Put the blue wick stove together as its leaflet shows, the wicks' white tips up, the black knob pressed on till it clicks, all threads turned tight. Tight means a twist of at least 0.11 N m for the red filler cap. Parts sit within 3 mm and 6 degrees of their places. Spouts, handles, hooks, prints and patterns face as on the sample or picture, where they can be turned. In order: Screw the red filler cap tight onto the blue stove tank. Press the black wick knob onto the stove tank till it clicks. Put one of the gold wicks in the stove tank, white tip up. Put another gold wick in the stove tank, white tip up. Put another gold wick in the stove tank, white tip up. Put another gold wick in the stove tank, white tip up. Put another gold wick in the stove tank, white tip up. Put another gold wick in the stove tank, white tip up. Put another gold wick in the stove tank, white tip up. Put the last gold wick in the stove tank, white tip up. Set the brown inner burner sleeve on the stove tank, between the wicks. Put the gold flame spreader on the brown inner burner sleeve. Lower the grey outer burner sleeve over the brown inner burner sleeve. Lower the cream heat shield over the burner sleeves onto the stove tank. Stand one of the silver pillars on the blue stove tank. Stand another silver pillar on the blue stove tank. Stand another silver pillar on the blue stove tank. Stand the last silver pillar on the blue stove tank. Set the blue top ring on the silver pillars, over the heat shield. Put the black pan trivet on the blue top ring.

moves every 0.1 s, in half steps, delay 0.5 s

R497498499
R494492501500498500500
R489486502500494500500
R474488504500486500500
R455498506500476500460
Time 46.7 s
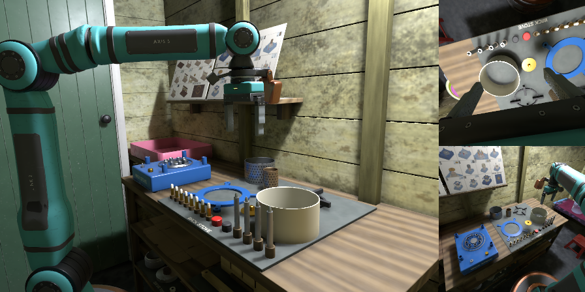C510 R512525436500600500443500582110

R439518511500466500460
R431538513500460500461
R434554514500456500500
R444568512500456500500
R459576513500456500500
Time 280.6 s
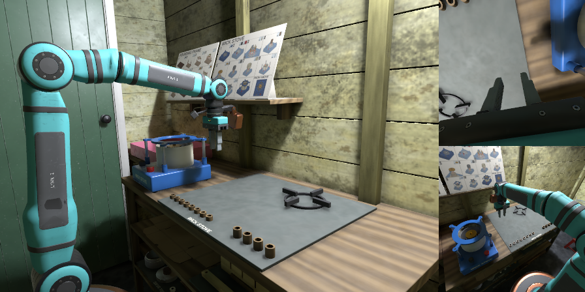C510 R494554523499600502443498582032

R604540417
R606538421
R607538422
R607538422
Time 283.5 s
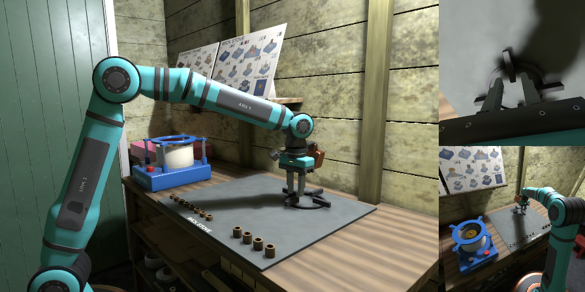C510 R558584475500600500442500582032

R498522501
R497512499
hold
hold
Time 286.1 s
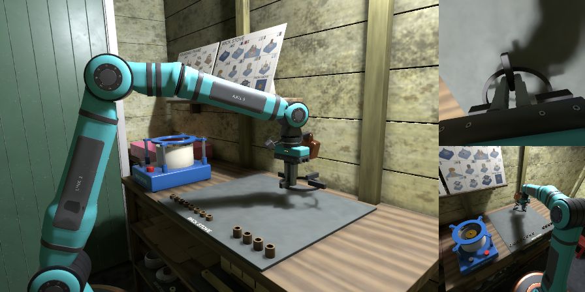C510 R553574476499600500442500582011

hold
hold
R497480502
R492464502
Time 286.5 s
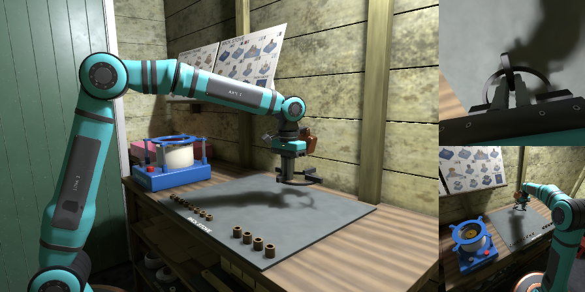C510 R552571477499600500442500582011

R478436506
R458414511
R427408522
R403414532
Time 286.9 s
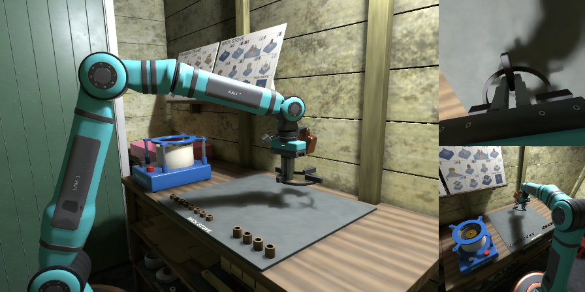C510 R552571477500600499442500582011

R386432542502500499500
R377446547
R374458554
R372466559
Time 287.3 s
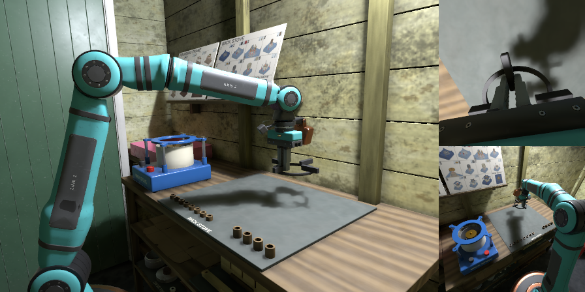C510 R546559479500600500442500582011

R375472567
R378474572
R382476579
R384478583
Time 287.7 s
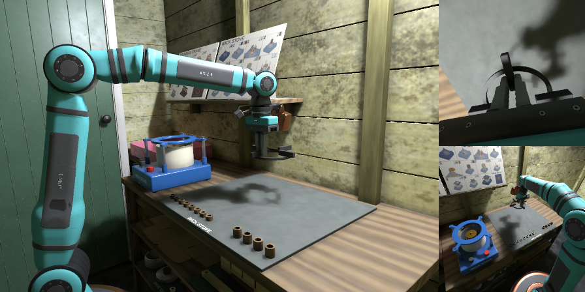C510 R526549486500600500442500582011

R388478590
R392478592502502499500
R395478597
R396478599
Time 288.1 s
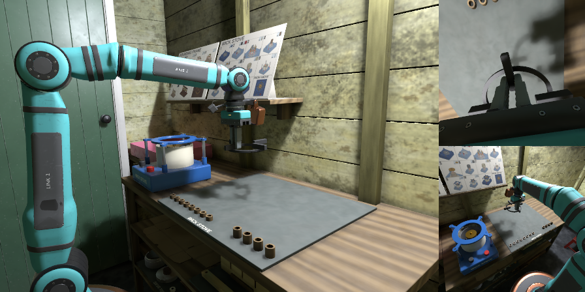C510 R505546498500600499442501582011

R398480602
R400480601
R400482601
R400484601
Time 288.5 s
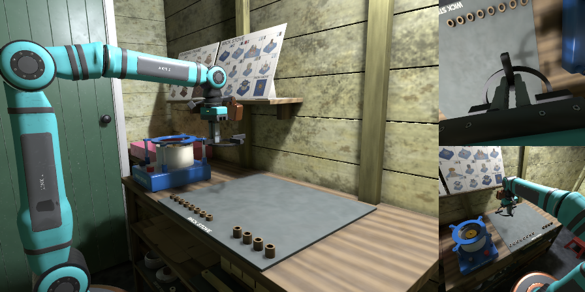C510 R487542514500600499443501582011

R397484601
R395486597
R393488594
R391492590
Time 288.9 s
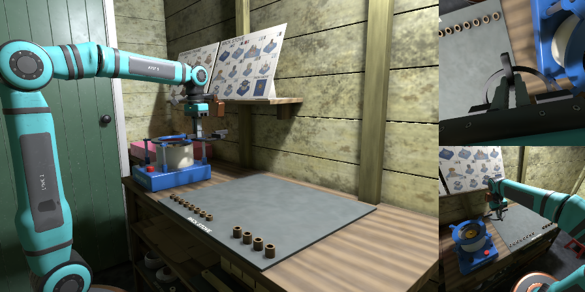C510 R472540529501600499443501582011

R395498586
R403506576
R427514557
R453518535
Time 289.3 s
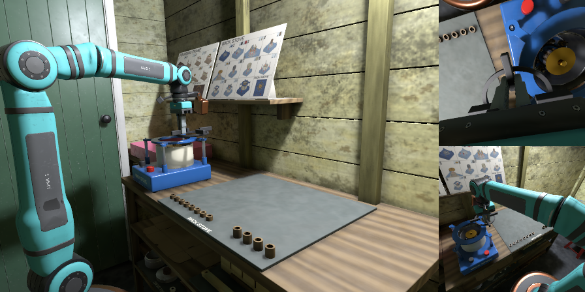C510 R455538546501600499443501582011

R477514516
hold
R498498501
hold
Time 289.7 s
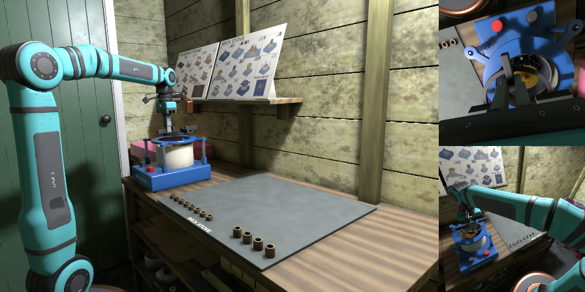C510 R436539561501600499443501582011

hold
hold
hold
R502496496
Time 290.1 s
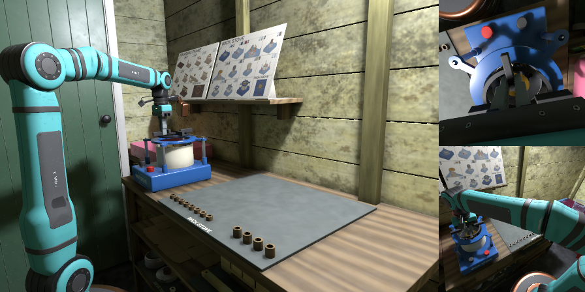C510 R433541564500600500443500582011

hold
hold
R500494496
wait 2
R501500497
R501508497500500500500
R501516497
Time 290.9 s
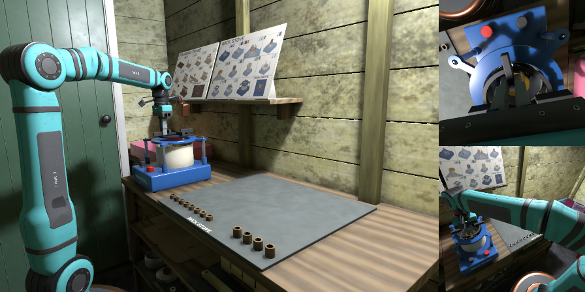C510 R434542564500600500443500582011

R501522497
R501520497
R501516497
hold
hold
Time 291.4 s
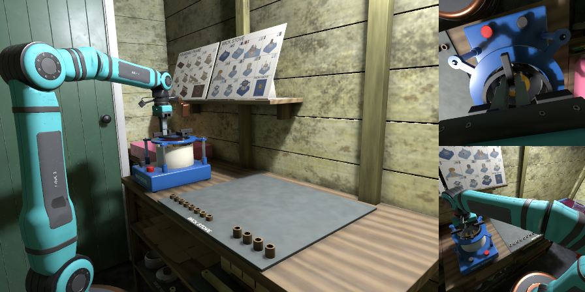C510 R434542563500600500443500582011

hold
R499496498
hold
hold
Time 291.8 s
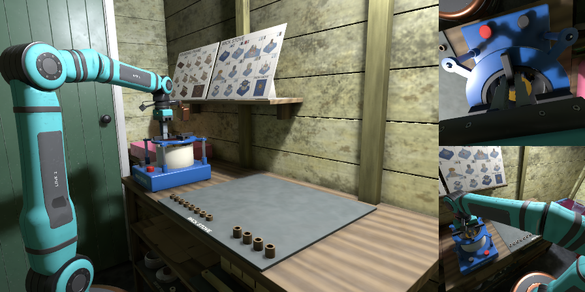C510 R434547563500600499443500582012

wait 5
R499494498502500499512
R499498498500500500500
hold
R501500497
hold
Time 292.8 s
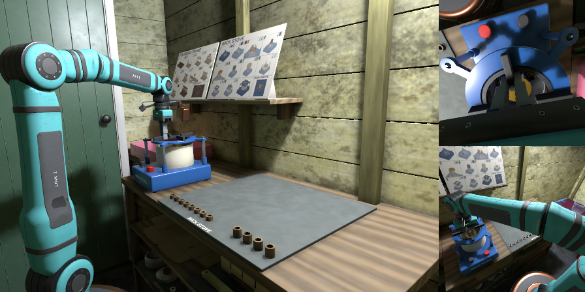C510 R434547563500600500443500582011

R500492496
R500482496
R498460492
R495434487500500500540
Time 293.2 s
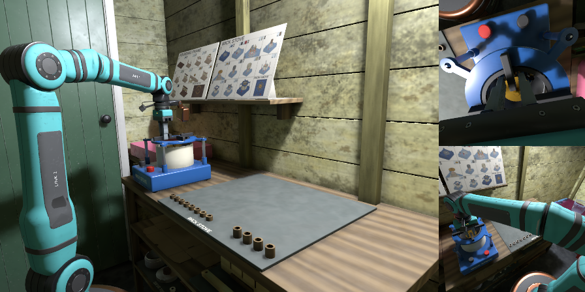C510 R434547564500600500443500582023

R485414471500500500540
R477404453500500500540
R468402435500500500539
R463404426
R463416426
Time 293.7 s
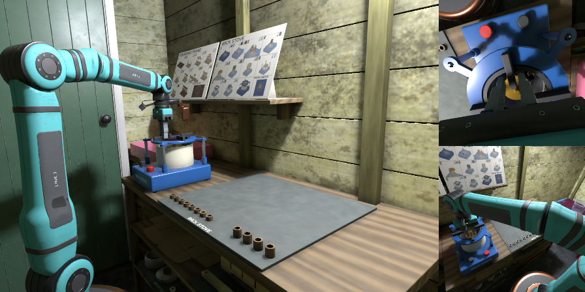C510 R434544563500600500443500582023

R466432432
R476456447
R483480464
R490496480
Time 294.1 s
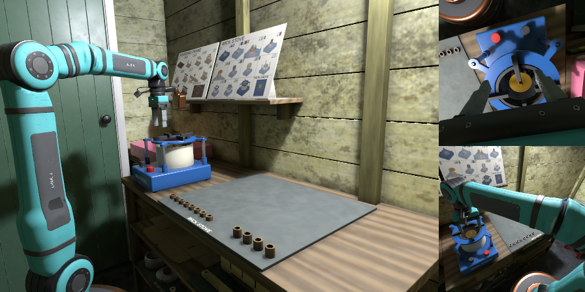C510 R430527555500600500443500582090

hold
R497500495
hold
hold
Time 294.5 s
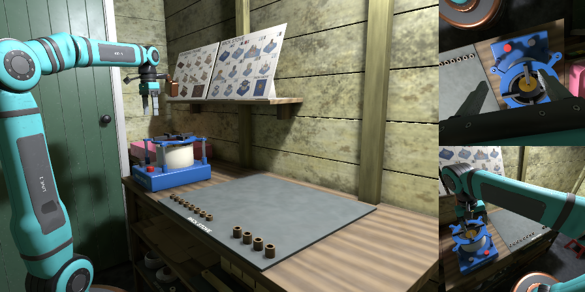C510 R424517545500600500443500582090

hold
hold
hold
hold
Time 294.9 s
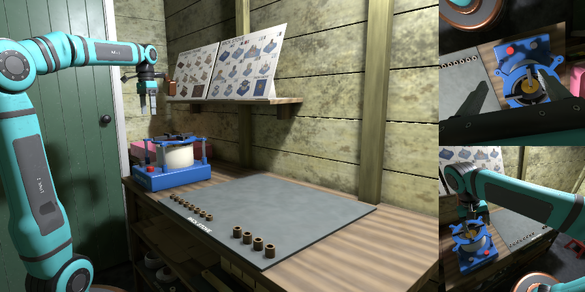C510 R424517543500600499443500582090

hold
hold
hold
hold
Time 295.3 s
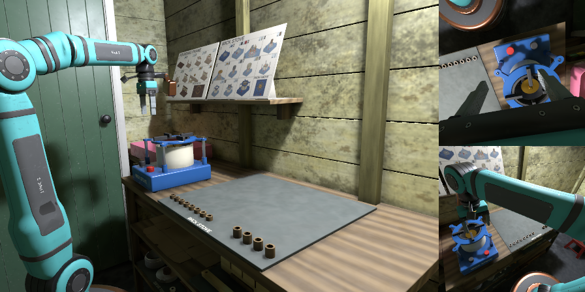C510 R424517543500600499443500582090

hold
hold
hold
hold
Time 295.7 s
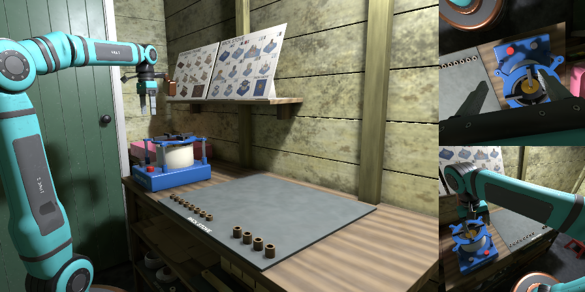C510 R424517543500600499443500582090

done
